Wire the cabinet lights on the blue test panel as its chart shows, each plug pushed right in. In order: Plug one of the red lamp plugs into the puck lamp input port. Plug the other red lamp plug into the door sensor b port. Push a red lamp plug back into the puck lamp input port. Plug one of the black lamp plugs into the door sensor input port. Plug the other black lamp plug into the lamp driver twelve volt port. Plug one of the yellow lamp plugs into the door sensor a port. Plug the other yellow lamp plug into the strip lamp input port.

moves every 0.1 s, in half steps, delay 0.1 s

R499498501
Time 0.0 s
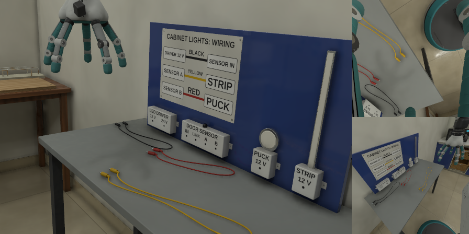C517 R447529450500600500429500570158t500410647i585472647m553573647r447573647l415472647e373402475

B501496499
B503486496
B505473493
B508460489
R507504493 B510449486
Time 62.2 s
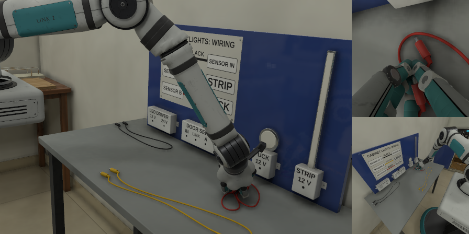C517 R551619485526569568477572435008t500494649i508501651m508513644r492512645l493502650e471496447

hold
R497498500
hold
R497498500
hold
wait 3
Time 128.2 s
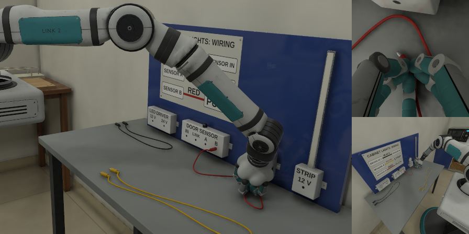C517 R559620483505584554493555417007t500489645i509496645m509507645r491509645l490496645e474508451

Ri509498502l491498502
Ri508498500l492498500
Ri508499500l492498500
Ri508498500l491497501
Ri510498501l490497502
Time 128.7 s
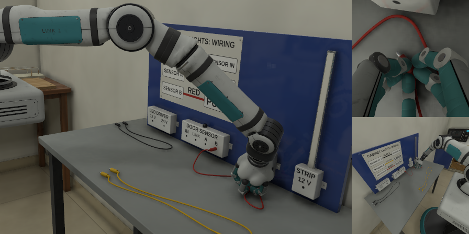C517 R559620483505584554493555417007t500489645i518494645m509507644r491508644l482494645e474508451

Rm495500498
Rm495500499
hold
Ri501499500
hold
R497502500
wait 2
R497498500
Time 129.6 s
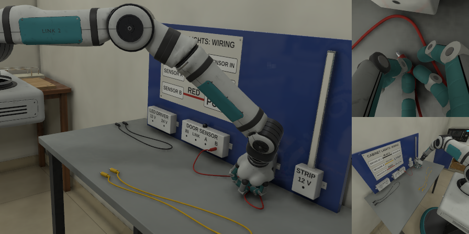C517 R560620483505584554493555417007t500489645i527491646m509506645r491508644l473491647e474508451

R497496500
R497490500
R497484500
R497480500
R497478500
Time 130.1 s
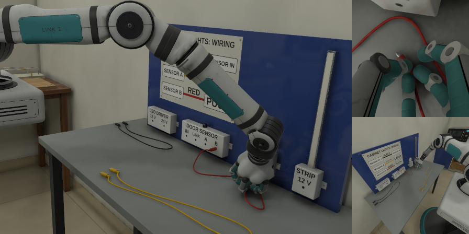C517 R559619483505584554493555416006t500490644i527491646m509507645r491508644l473491647e474507451

R499474499
R499470499
R497468500
R497470500
R497478500
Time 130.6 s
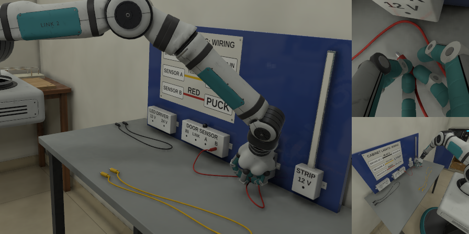C517 R559612483505584554493554416006t500490644i527491646m509507645r491508644l473491647e473501451

hold
hold
hold
hold
hold
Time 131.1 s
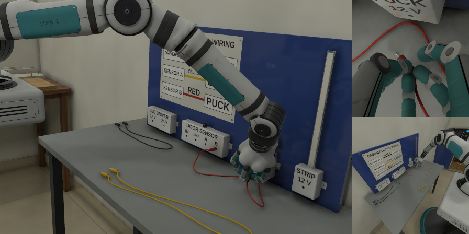C517 R559610483505584554493554416006t500490644i527491646m509507645r491508644l473491647e472500451

hold
R496498502
hold
hold
hold
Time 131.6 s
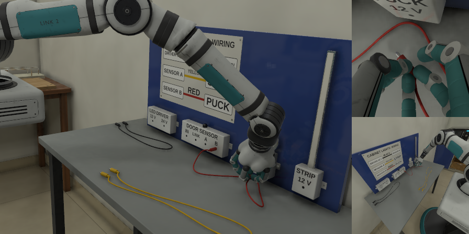C517 R559610483505584554493554416006t500490644i527491646m509506645r491508644l473491647e472499451

hold
R488488495500504503500
R480480492502512504500
R481482494503520508500
R486490498503528511500
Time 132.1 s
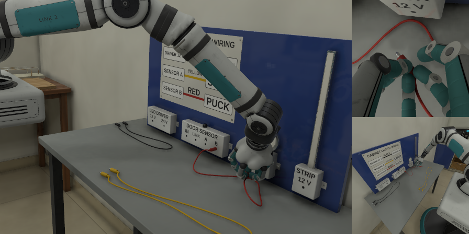C517 R557608482506583555486555418006t500490644i527491646m509506645r491508644l473491647e471496450

R490494502505530513500
R494492503505530513500
R496494504505532513500
R497494506505532513500
R499496507506532511500
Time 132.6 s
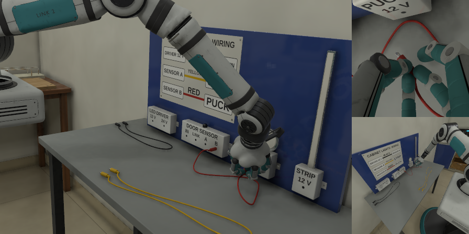C517 R556607483512582556457555428006t500490644i527491646m509506645r491508644l473491647e470490450

R500498506506532511500
R499500507505530513500
R500498506506530511500
R500500506506532511500
R502500504506532511500
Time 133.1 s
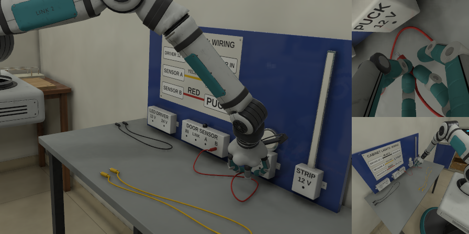C517 R557607485519581556433552448006t500490644i527491646m509506645r491508644l473491647e469488451

R500500506506530511500
R502500507508530512500
R502500507508532512500
R503502508506530511500
R509504517503520506500
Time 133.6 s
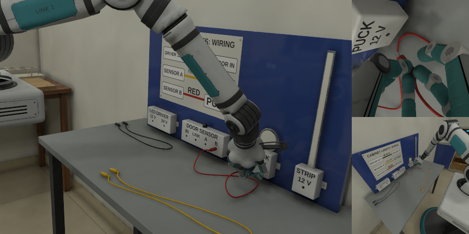C517 R558608486526580554415546474006t500490644i527491646m509506645r491508644l473491647e468487452

R515506522500508503500
R512504516
hold
R497496500501500499500
hold
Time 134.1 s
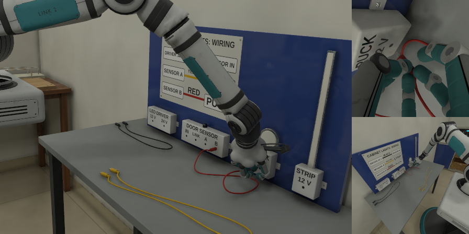C517 R561609490528580553413544479006t500490644i527491646m509506645r491508644l473491647e469489454

hold
hold
R504502504500498503500
R509504508497496506500
R510502509497496503500
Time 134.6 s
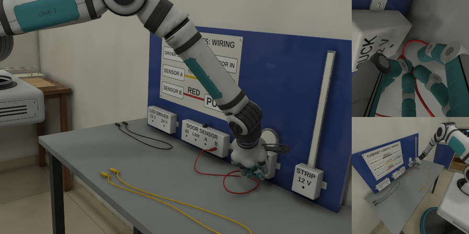C517 R561610490526580554412543479006t500490644i527491646m509506645r491508644l473491647e469490454

R506498508
R503496506
R504496504
R506498505
R504498504
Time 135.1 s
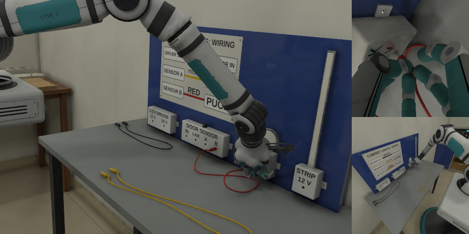C517 R564610492525581553412542477006t500491644i527491646m509507645r491508644l473491647e470492456

R504496504
R504494504
R504496504
Rm495498498r503496497
R501496501r503495497
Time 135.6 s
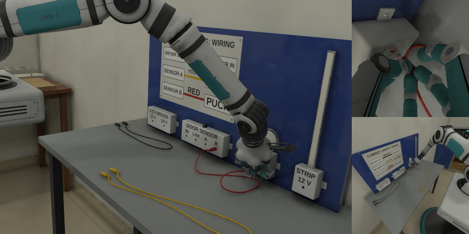C517 R564610493525581553412542477007t500491644i527491646m509508646r492511645l473491647e471494456

hold
R501494501503502497500
R501494501506506487500
R501494501510512477500
R501494501509510481500
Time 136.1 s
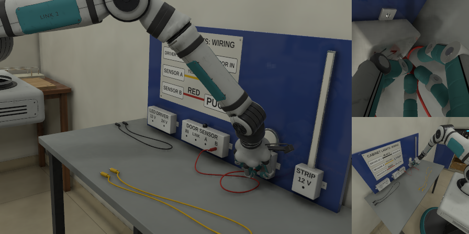C517 R565610493531578555414547481008t500491644i527491646m509510646r492512645l473491647e470493456

hold
hold
hold
R499496499495494512500
R493498493490488520500
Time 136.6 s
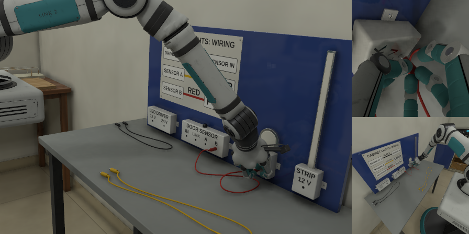C517 R564610493535575556416551484008t500491644i527491646m509510646r492512646l473491647e470491455

R485500487491492516500m496498498r504495497
R479498484m496500499r504498498
R484496488
hold
hold
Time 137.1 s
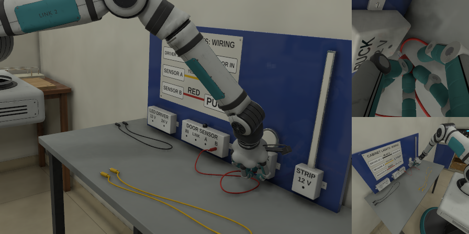C517 R561610490525581553412542477005t500491644i527491646m508507645r491508644l473491647e470491455

hold
R500496503500494503500
R503494503499490504500
R504494501497490506500
R503494503497490506500
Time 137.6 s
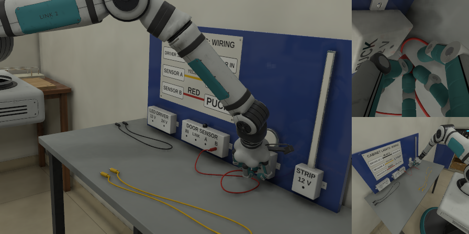C517 R562610490521582554412540473005t500491644i527491646m508507645r491508644l473491647e470492455

R503494503497488506500
R503494503497488503500
R503496503499494501500
R503496506
R505498507
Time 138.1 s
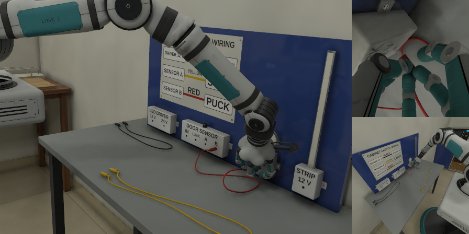C517 R563609491513583554413536465005t500491644i527491646m508507645r491508644l473491647e472497455

R505498507
R504496504
R504494504
R504494504
R504496504
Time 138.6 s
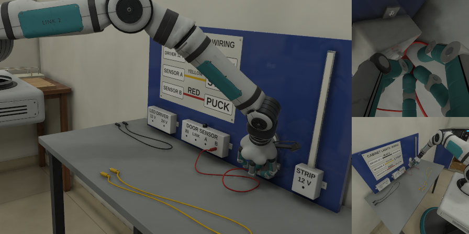C517 R565609492513583554413536465007t500491644i527491646m508509646r491509645l473491647e472499456

R503496503
hold
hold
hold
R502494504508506488500
R503494503515512478500
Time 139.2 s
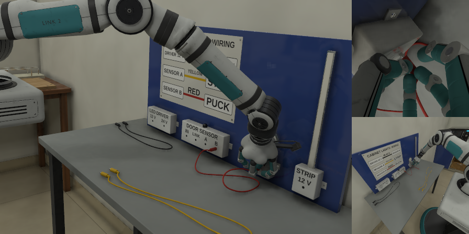C517 R565609493514583554414537466008t500491644i527491646m509510647r491511645l473491647e472499456

R501494499510510482500m496495497r504495497
hold
hold
R502496504500500497500
hold
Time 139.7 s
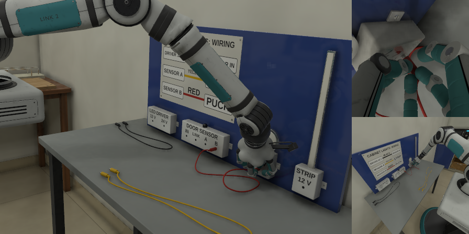C517 R565608492524578558416546473009t500491644i527491646m509511647r492512646l473491647e471495454

hold
R503496503
R503496503500500500500
R503494503496496507500
R502494504492492512500
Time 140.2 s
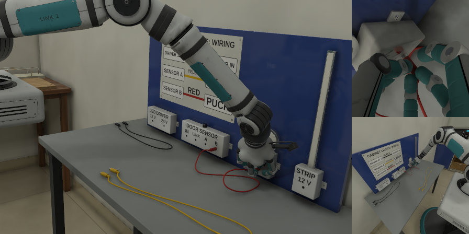C517 R565608492523579557416546472009t500491644i527491646m509511647r492512646l473491647e471495455

R502494504497496506500
R500494503504504496500
R501494501506506487500
R501494501506506487500
R503494503508508488500
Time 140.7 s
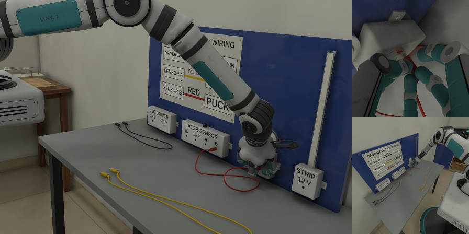C517 R566607492523578558416546472009t500491644i527491646m509511647r492511646l473491647e471495455

R503496503508508488500
R502494504506506487500
R504494504506506487500
R504494504507506490500m495494496
R504496504505504491500m495493496r503493497
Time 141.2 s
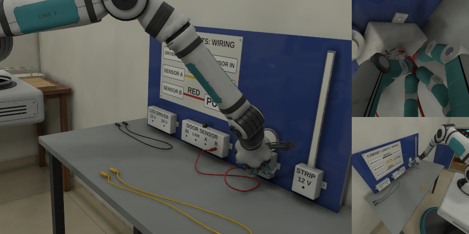C517 R566607492534572560419555479010t500491644i527491646m510512648r493512646l473491647e470492454

hold
R506496505
hold
hold
hold
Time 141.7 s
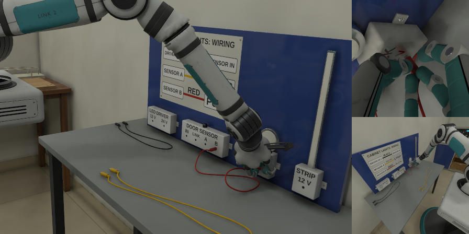C517 R566607492536571561420557481010t500491644i527491646m510512648r493513646l473491647e470492453

R508494510
R509492511
R511492512
R506496508
R501498501
R501496501l498495501
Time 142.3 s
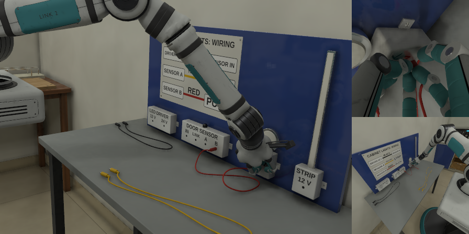C517 R567606494536571561420557481002t500491644i527491646m507506645r494506644l474494646e470492454

Rl497492502
R500496500l497489502
R497498500500500500500l496486503
Rl495485503
Rl494484503
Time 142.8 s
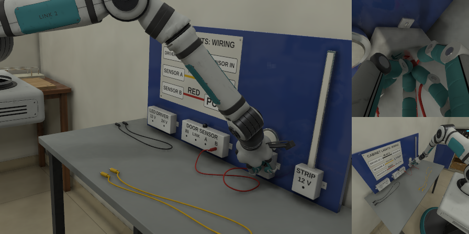C517 R567607494536570561420557481002t500491644i527491646m507506645r494506644l474492646e470492454

hold
Rl493485502
Rt500494502i495502500m501505501r498506502l499492502
R500494500t500487503i494502500m506511502r494512503l508504500
R497492497t500486502i497501500m507513502r493513503l506503500
R495494490504500496500
R494496489508496488500t500490502m504508501l500500499
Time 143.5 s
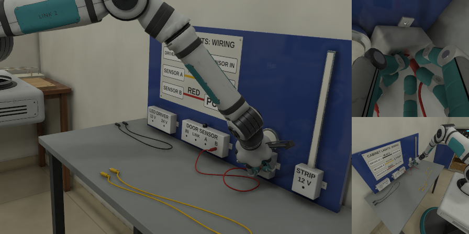C517 R567606493536570561420557481019t500483645i522492646m511514646r489515646l478493647e470492454

R494496486511494485500t500492502m502503500l498499500
R494496489511492485500t500494502
R494498492508494488500t500496501m500499500
Rt500501500l499500500
Rt500503500
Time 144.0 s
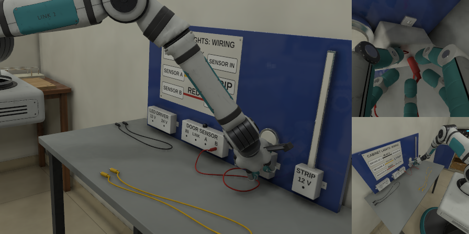C517 R566606491540561568428567482035t500472647i523492646m515520647r486520647l477492647e471493450

R497496500
Rt500502500
R496502504
R495512512
R496516513
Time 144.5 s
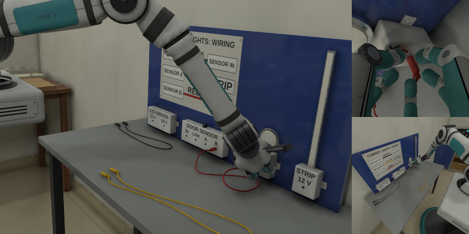C517 R566606491540561569429568482032t500476647i523492646m514520647r486520647l477492647e471493450

R496514510r499500500
R496508507
R499504504r498502501
R499502501
Rr498504502
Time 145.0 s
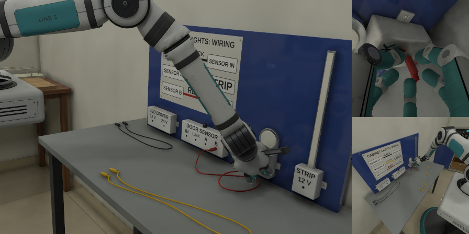C517 R565609493540561569429568482031t500476647i523492646m514520647r487517645l477492647e471496451

Rr498505502
hold
Rr497506503
R497502503
R494502503r497507503
hold
R496502502
Rr497508503
hold
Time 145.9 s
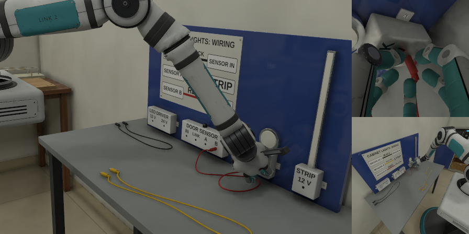C517 R565609493540561569429568482031t500476647i523492646m514520647r486518646l477492647e471496451

Rt500504500i502500500m497497500r501502502l498499500
Rm495494500r505494500
Rm495493500
Rm495493500r506494500l499500500
Rm495493500r506494500
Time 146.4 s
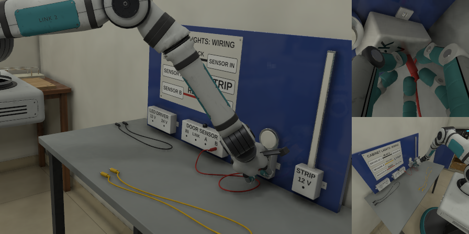C517 R565610493540561569429568482023t500480647i525492646m511515647r488514646l475492647e471496451

Rm494494499r506494499
Rm494495499r506495499
Rm492495499r506496499
Rm491495498r509496498
Rm490495497r511496497
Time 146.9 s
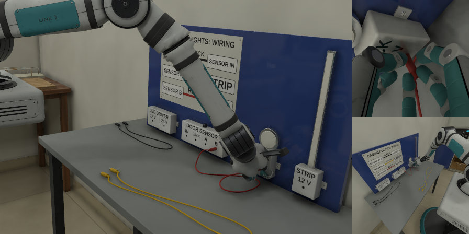C517 R564610493540561569428567482017t500480647i525492646m510512650r490510649l475492647e471496451

Rr514495495
Rr517494493
Rr519492490
Rr519493490
hold
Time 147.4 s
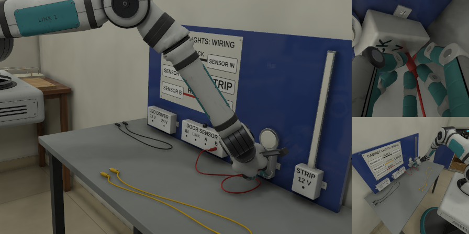C517 R564610493540561569428567482015t500480647i525492646m511511651r493509649l475492647e471496451

hold
hold
R503494503
R504492504
R504490504
R507490504
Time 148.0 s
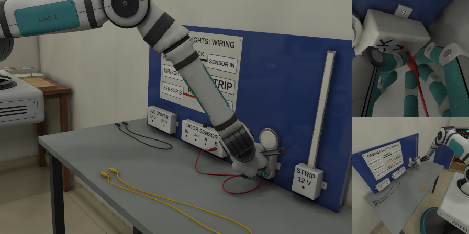C517 R564610493540561569428567482015t500480647i525492646m513511652r496509648l475492647e471496451

R509492505
R509492505501500499500r499497498
Rr497494497
R507494507r496493497
Rr501491495
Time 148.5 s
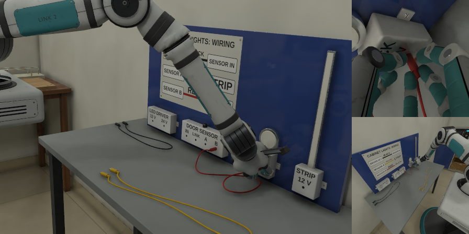C517 R565609493540561569428567482017t500480647i525492646m510514652r492509648l475492647e471496451

Rr508492493
Rr514494493
Rr516499495
Rm493492496r501504503
R500496506m497496498r494505504
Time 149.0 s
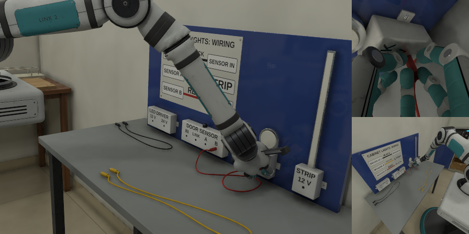C517 R565609493540561569428567482011t500480647i525492646m508516652r499498641l475492647e471496451

R499496504m501499500r493503503
R496498504t500499500i501500500m502500499r494503502l499500500
R493498502r494503503
R491496498t500498500i502499500m501500499r493504503l498499500
R490494493t500497500i503499500m501501499r493504502l497499500
